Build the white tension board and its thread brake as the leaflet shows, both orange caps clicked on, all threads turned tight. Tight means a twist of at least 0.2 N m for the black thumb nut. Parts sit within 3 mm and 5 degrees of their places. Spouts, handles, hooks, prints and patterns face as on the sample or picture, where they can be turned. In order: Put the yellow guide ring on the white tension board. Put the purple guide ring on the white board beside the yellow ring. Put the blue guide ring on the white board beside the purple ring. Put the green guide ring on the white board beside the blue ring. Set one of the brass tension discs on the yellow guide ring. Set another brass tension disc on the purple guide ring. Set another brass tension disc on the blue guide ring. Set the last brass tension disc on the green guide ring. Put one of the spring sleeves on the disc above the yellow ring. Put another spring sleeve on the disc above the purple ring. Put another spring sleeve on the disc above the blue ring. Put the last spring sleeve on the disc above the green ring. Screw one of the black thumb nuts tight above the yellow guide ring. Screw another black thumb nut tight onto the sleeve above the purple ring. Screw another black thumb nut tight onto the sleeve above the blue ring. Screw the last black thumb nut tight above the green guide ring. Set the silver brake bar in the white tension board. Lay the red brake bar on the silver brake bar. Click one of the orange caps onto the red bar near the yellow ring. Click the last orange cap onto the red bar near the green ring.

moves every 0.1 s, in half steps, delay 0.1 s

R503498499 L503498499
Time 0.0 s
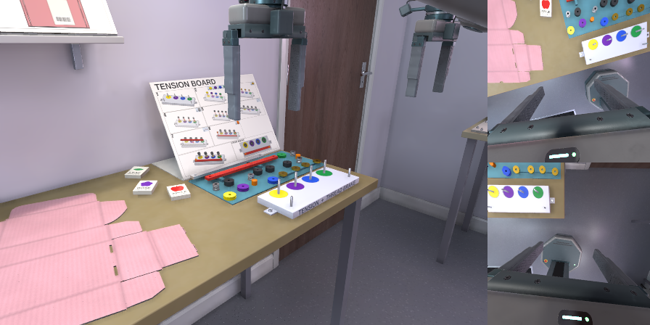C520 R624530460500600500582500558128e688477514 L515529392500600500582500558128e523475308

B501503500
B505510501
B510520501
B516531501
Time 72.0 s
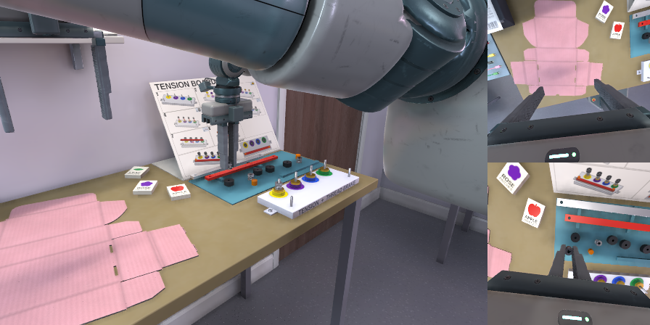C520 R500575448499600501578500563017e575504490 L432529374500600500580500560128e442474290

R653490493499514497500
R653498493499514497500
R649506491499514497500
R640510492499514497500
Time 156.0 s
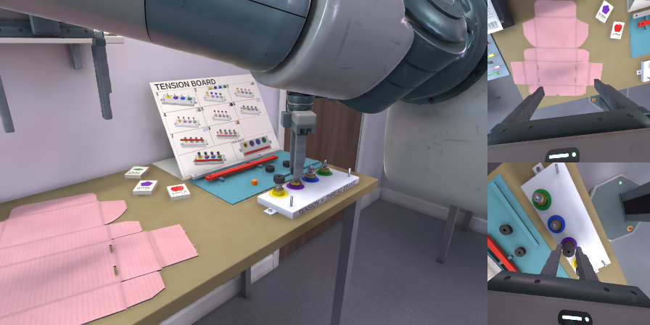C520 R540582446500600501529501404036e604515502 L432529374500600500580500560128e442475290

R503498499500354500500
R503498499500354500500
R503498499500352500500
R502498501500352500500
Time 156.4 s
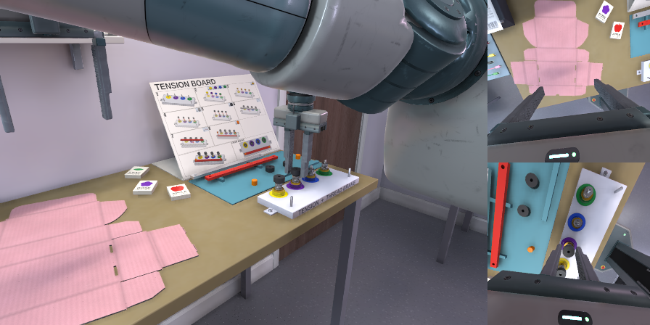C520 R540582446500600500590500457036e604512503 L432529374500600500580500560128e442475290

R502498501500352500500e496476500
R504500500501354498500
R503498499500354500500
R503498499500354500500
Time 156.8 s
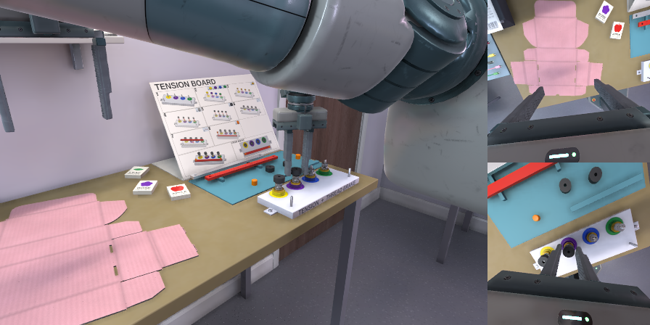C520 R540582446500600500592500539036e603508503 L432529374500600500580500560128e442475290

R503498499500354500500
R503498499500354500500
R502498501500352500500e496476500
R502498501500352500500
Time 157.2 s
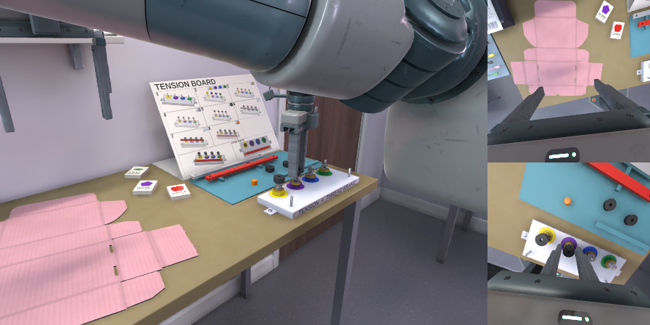C520 R540582446500600500533500594036e603506503 L432529374500600500580500560128e442475290

R502498501500352500500
R503498499500354500500
R503498499500378500500
R503498499502422501500
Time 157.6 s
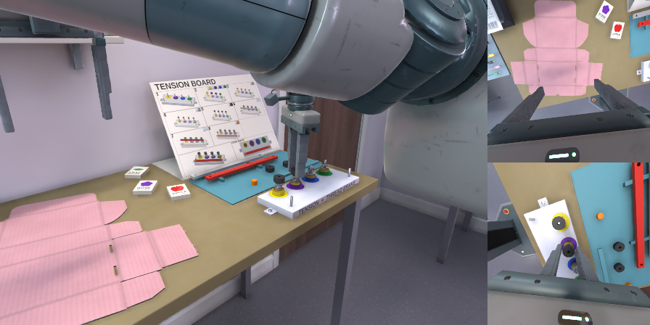C520 R540581446500600500454500589036e603503503 L432529374500600500580500560128e442475290

hold
hold
R503500499500498500464
hold
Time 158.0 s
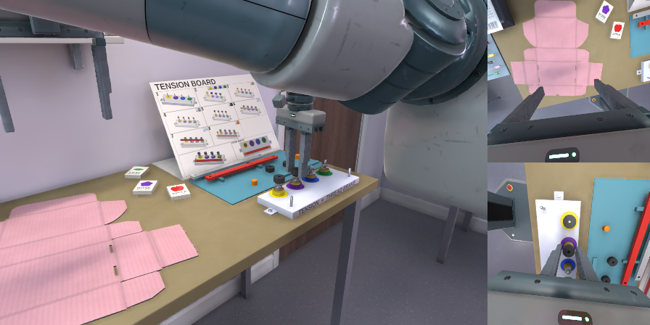C520 R540581446500600500441500580034e602502503 L432529374500600500580500560128e442475290

hold
hold
R503498499500526500500
R503500499500570500500
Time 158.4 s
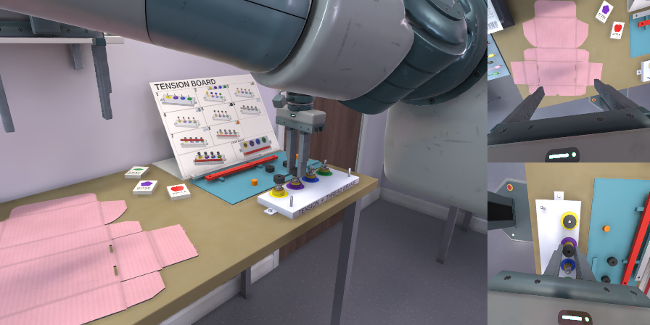C520 R540581446500600500442500582028e602502503 L432529374500600500580500560128e442475290

R503500499500612500500e500510500
R503500499500636500500
R503500499500644500500
R503500499499646502500
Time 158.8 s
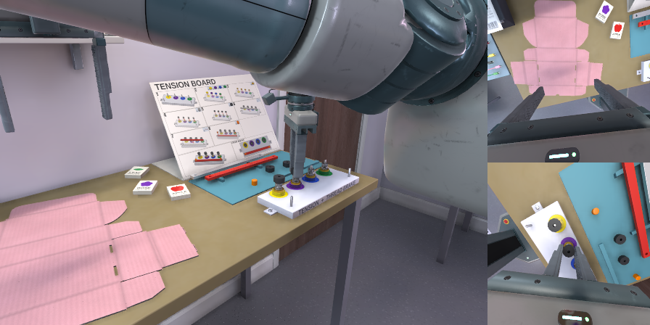C520 R540581446500600500497500600028e602503503 L432529374500600500580500560128e442475290

R503500499499648502500
R503500499499648502500e504518500
R502500501499648502500
R502500501499646502500
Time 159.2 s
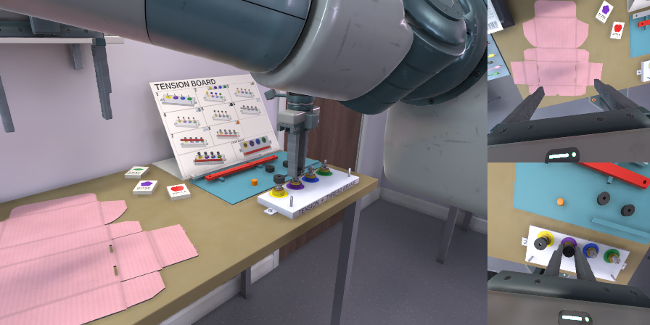C520 R540582446500600500579500561028e603507503 L432529374500600500580500560128e442475290

R502500501499646502500
R502500501499646502500
R502500501499648502500
R502500501499648502500e501520496
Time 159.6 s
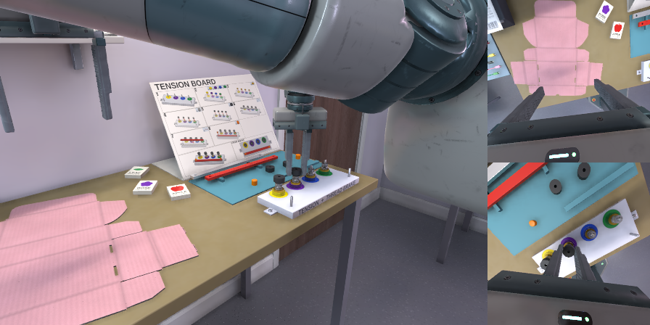C520 R540582446500600500600500493028e603510503 L432529374500600500580500560128e442475290

R502500501500648500500
R502500501502646501500
R502500501502646501500
R502500501502648501500
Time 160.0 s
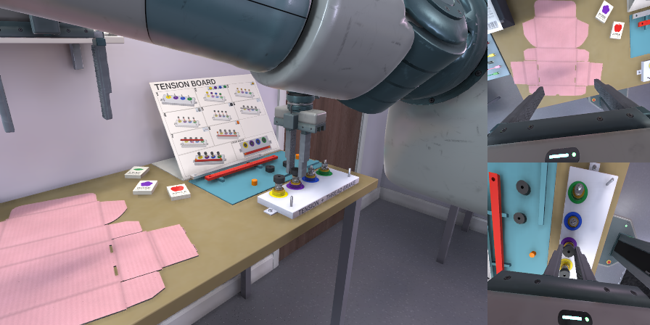C520 R540582446500600500553500415028e604514502 L432529374500600500580500560128e442475290

R503500499502648501500
R503500499502648501500e503520499
R503500499502646501500
R502500501502646501500
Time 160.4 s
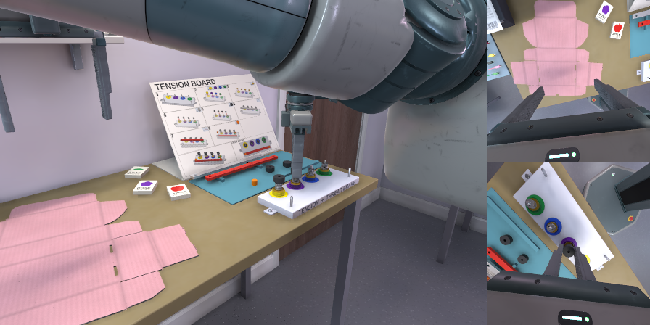C520 R540582446500600500473500404028e604518502 L432529374500600500580500560128e442475290

R502500501502646501500
R502500501500648500500
R502500501500648500500
R502500501500648500500e498524493
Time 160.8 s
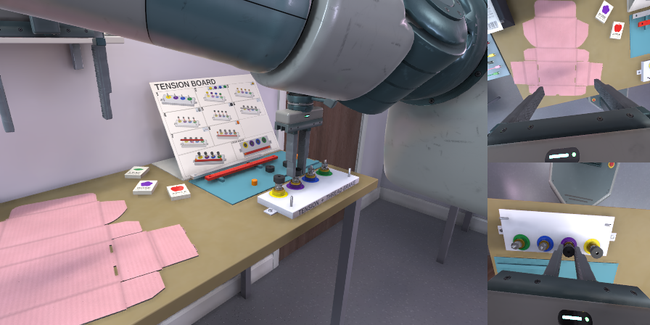C520 R540582446500600500415500447028e605522501 L432529374500600500580500560128e442475290

R503500499500646500500
R503500499500646500500
R503500499500622500500
R503500499500578500500
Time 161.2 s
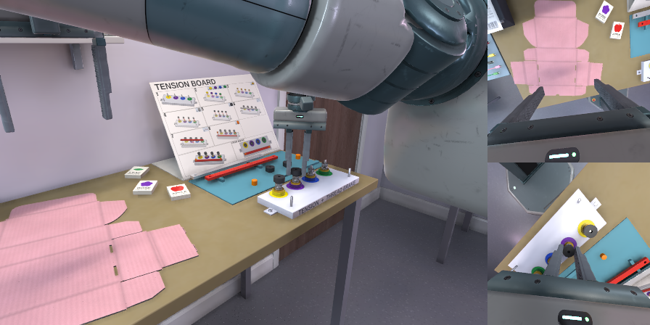C520 R540582446500600500406500535028e605527500 L432529374500600500580500560128e442475290

hold
hold
hold
hold
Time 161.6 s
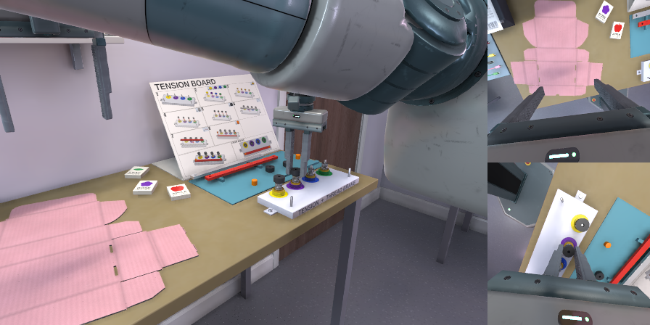C520 R540582446500600500413500549028e605528500 L432529374500600500580500560128e442475290

R503498499500500500510
R503498499500500500508
hold
hold
R502498501500492500500
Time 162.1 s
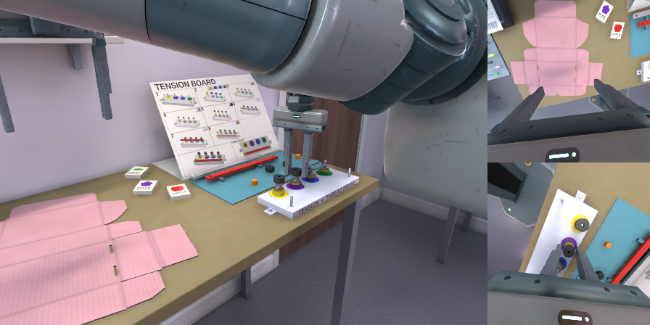C520 R540582446500600500413500549036e605528500 L432529374500600500580500560128e442475290

R502500501500454500500
R502500501500408500500
R503498499500374500500
R504498500500358500500e499468508
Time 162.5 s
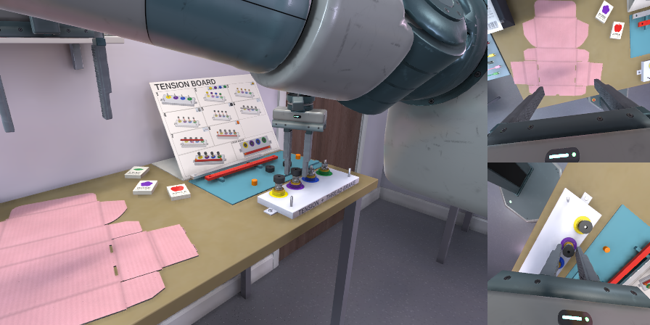C520 R540582446500600500405500530036e605527500 L432529374500600500580500560128e442475290

R503498499500354500500
R502498501500354500500
R502498501500354500500
R503498499500354500500
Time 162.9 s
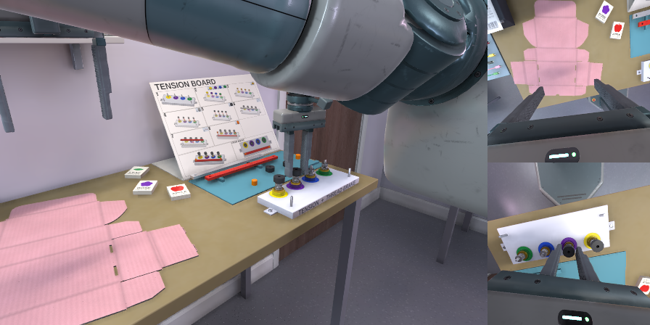C520 R540582446500600500413500451036e604522501 L432529374500600500580500560128e442475290

R504498500500352500500e500472506
R503498499499352502500
R502498501500354500500
R502498501500354500500
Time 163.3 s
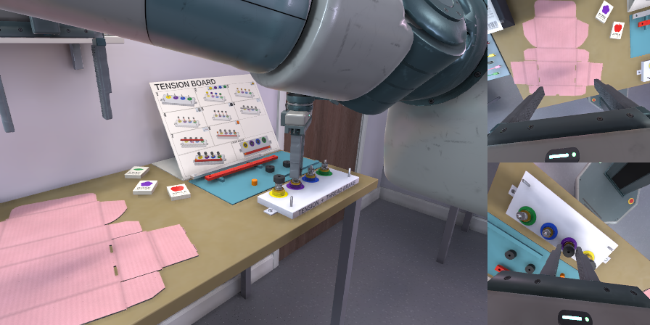C520 R540582446500600500488500401036e604517502 L432529374500600500580500560128e442475290

R502498501500354500500
R503500499500352500500e499476504
R503498499500352500500
R504498500500354500500
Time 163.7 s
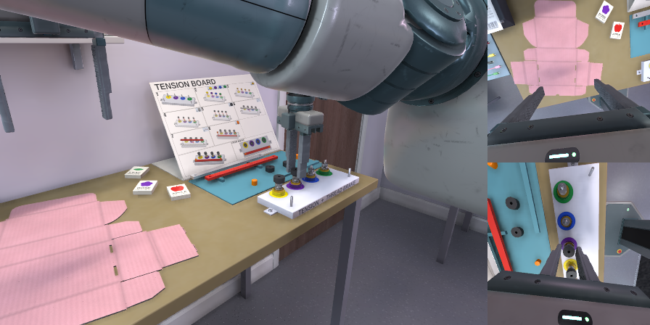C520 R540582446500600500566500425036e604513502 L432529374500600500580500560128e442475290

R503498499498354499500
R503498499500354500500
R502500501500354500500e497480501
R503498499500352500500
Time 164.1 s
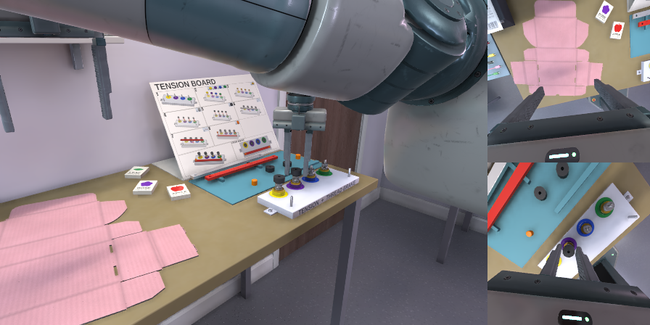C520 R540582446500600500599500487036e604511503 L432529374500600500580500560128e442475290

R502498501500352500500
R503498499500352500500
R503498499500354500500
R503498499500354500500e496478500
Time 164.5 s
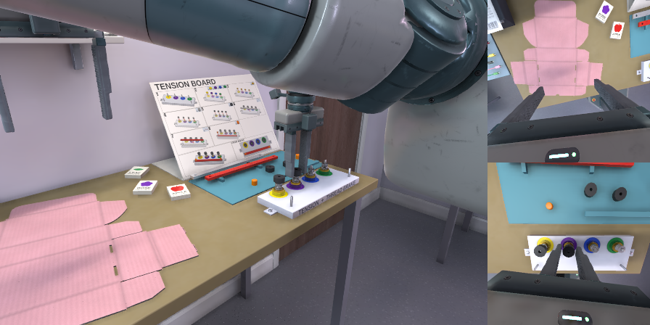C520 R540582446500600500568500573036e603507503 L432529374500600500580500560128e442475290

R502498501500354500500
R502498501500360500500
R503500499500400500500
R503500499500444500500
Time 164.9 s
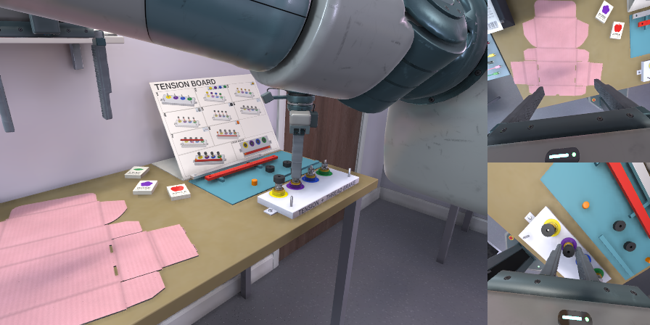C520 R540582446500600500494500600036e603504503 L432529374500600500580500560128e442475290

R503498499
R503498499500496500464
hold
hold
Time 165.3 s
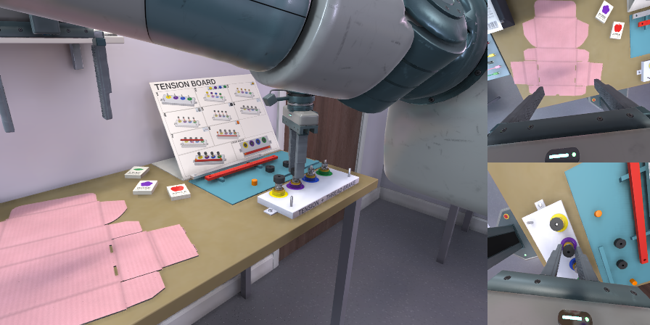C520 R540582446500600500479500598029e602504503 L432529374500600500580500560128e442475290

hold
R503498499502506501500
R503498499502544501500
R503498499502586501500
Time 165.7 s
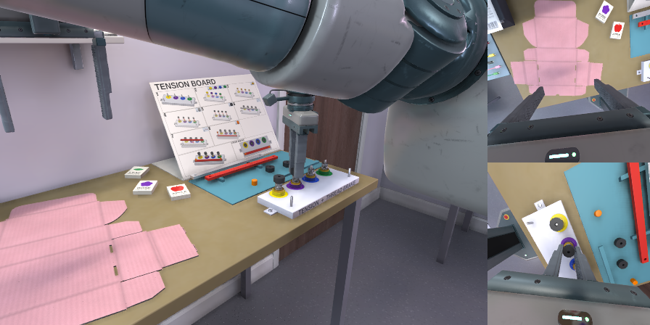C520 R540582446500600500484500599029e602504503 L432529374500600500580500560128e442475290

R503498499500620500500e502510501
R503498499500634500500
R503498499500638500500
R503498499500640500500
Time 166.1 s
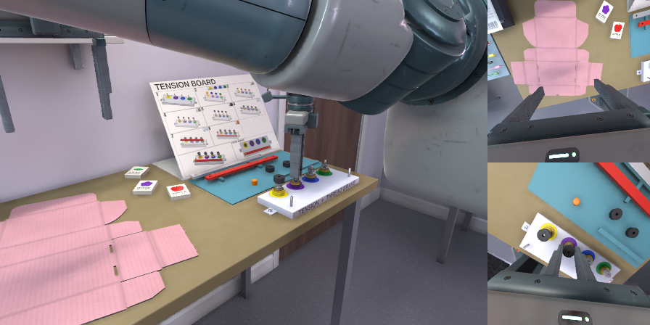C520 R540582446500600500544500590029e603505503 L432529374500600500580500560128e442475290

R503498499500640500500
R503498499500638500500
R503498499500638500500
R503498499500638500500
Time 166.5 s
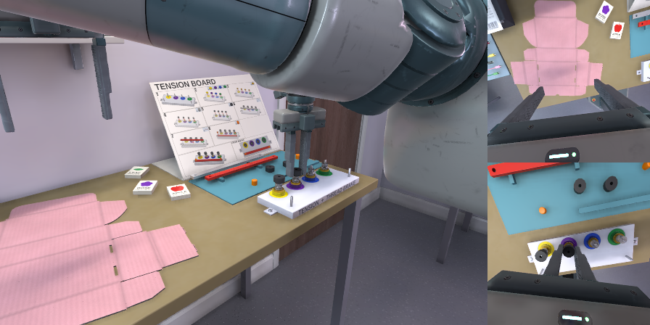C520 R540582446500600500595500532029e603509503 L432529374500600500580500560128e442475290

R503498499500640500500e501516498
R503498499500640500500
R503498499500640500500
R503498499500638500500
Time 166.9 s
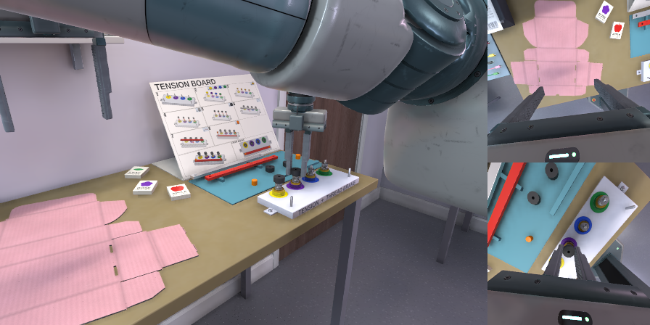C520 R540582446500600500584500446029e604513503 L432529374500600500580500560128e442475290

R503498499500638500500
R503498499500638500500e503518499
R503498499500640500500
R503498499500640500500
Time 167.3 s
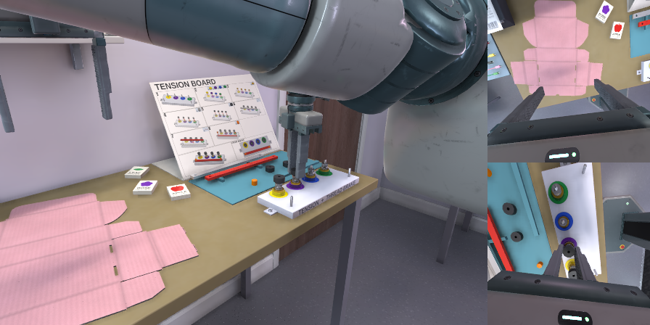C520 R540582446500600500531500405029e604515502 L432529374500600500580500560128e442475290

R503498499500640500500
R503498499500638500500
R502498501500638500500
R502498501500640500500e501522496
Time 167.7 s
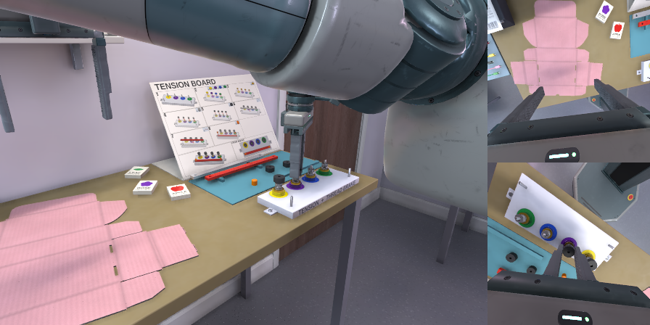C520 R540582446500600500454500411029e604519502 L432529374500600500580500560128e442475290

R502498501500640500500
R502498501500640500500
R502498501500638500500
R502498501500632500500
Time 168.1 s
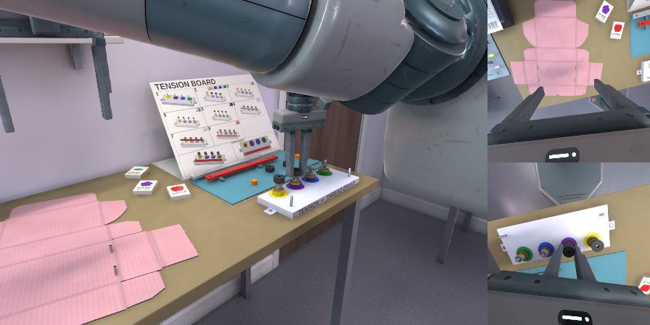C520 R540582446500600500404500471029e604523501 L432529374500600500580500560128e442475290

R502498501500596500500
hold
hold
hold
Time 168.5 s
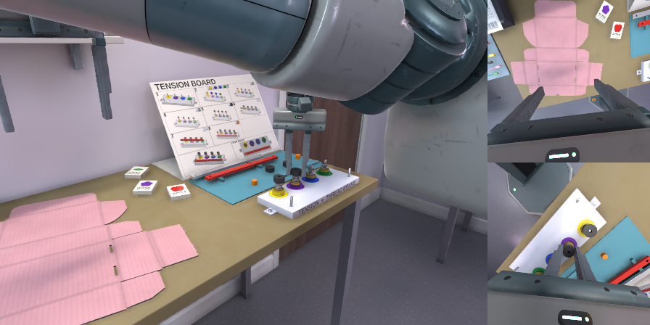C520 R540582446500600500402500521029e605527500 L432529374500600500580500560128e442475290

hold
hold
R502498501500528500500
R502498501500550500500
R502498501502550501500
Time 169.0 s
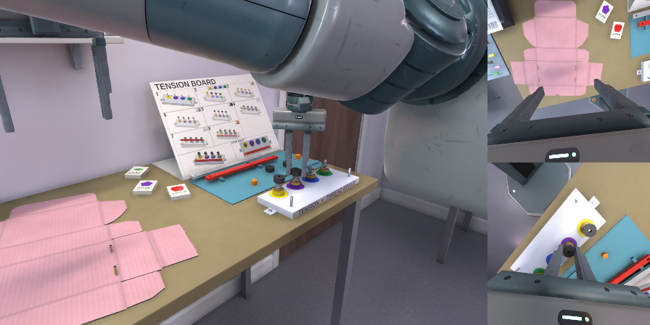C520 R540582446500600500403500523029e605527500 L432529374500600500580500560128e442475290

hold
R503498499
Re501494503
hold
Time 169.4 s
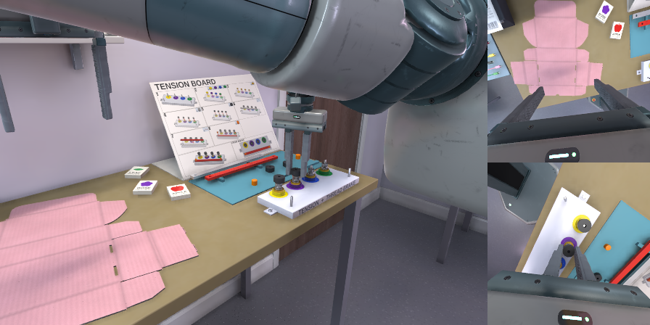C520 R540582446500600500410500543029e605528499 L432529374500600500580500560128e442475290

hold
hold
hold
R503498499499502502512
hold
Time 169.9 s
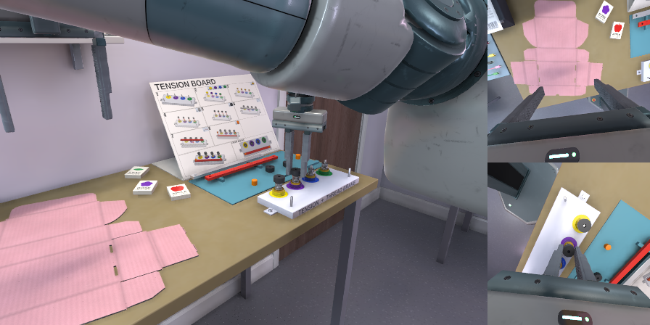C520 R540582446500600501410500543029e604528500 L432529374500600500580500560128e442475290

hold
hold
hold
hold
R503488499500456500500
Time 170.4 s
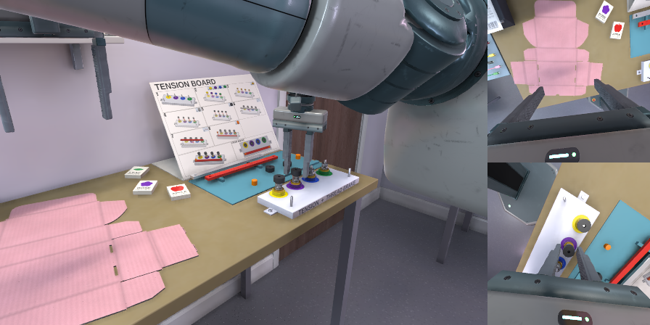C520 R540582446500600500410500544041e605528500 L432529374500600500580500560128e442475290

R501478503500412500500e495458509
R493464517500378500500e498400523
R486458537500372500500e501376524
R479462559500376500500e513392522
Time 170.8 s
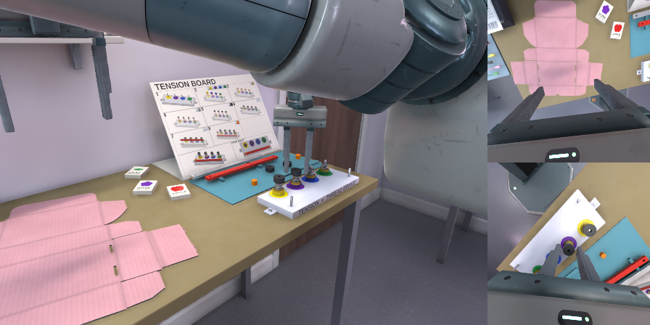C520 R540580447500600500400500508041e604522501 L432529374500600500580500560128e442475290

R474472573500380500500
R469484585500384500500
R466492588500386500500
R465498590500386500497
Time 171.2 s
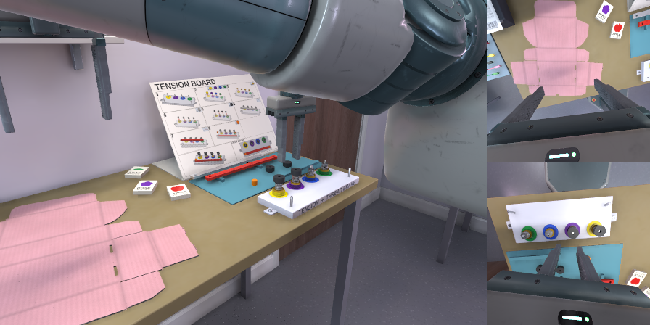C520 R535575458500600500418500443041e607508504 L432529374500600500580500560128e442475290

R466510588500386500500
R467520586501384503500
R470536578501380503500
R477552564501374503500
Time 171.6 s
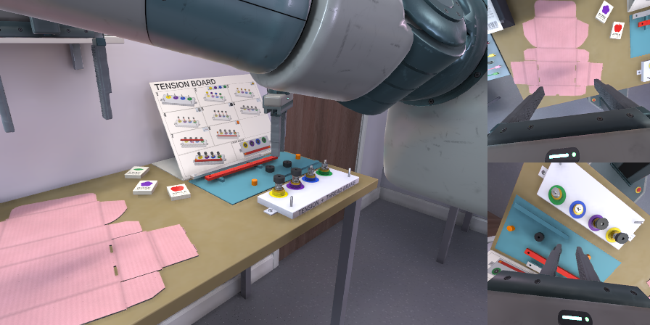C520 R529576474501600500477500403038e608507504 L432529374500600500580500560128e442475290

R485560545502368501500e495522496
R492554527500364500500e491512496
R497536514502378501500e494506498
R500520504499416502500
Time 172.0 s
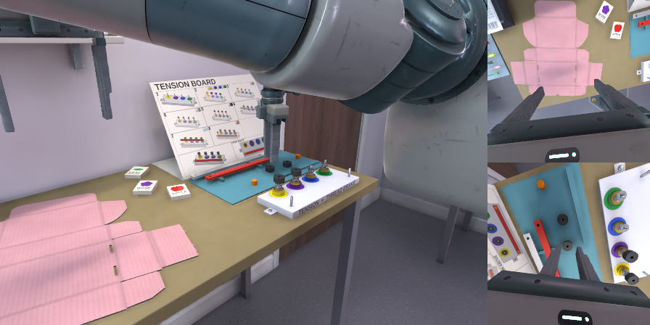C520 R526585481500600500541500409038e607510504 L432529374500600500580500560128e442475290

hold
hold
hold
R503498499
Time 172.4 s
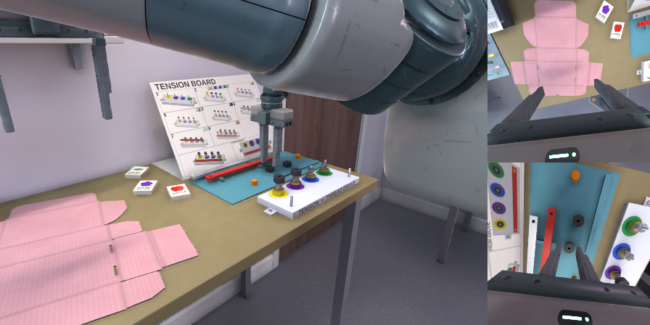C520 R525587482500600500571500429038e607510504 L432529374500600500580500560128e442475290

hold
hold
hold
R503496497
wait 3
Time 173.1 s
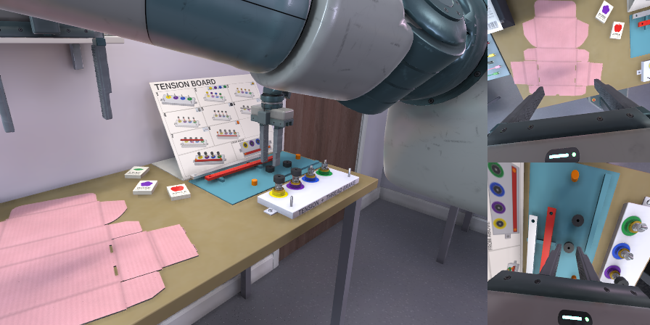C520 R526587481500600500571500429038e608510504 L432529374500600500580500560128e442475290

R502510501
R503524499
R503534499
R503536499
R503524499502500501500
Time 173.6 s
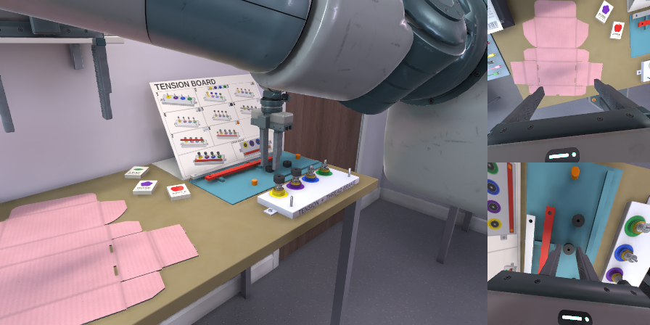C520 R526592481500600499571499429038e607513504 L432529374500600500580500560128e442475290

R503512499
hold
R503500499500500500463
hold
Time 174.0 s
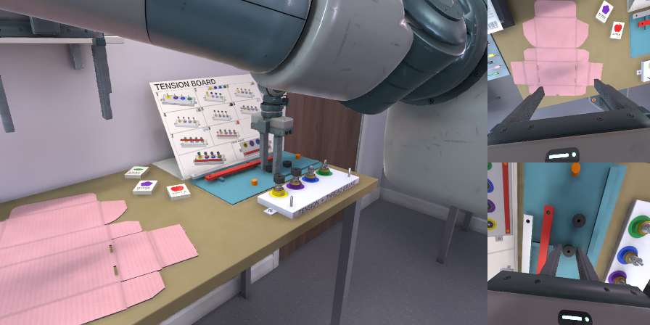C520 R526593481500600500571500429029e607514503 L432529374500600500580500560128e442475290

hold
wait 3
R503490499
R503480499500492500500
R503460499500454500500
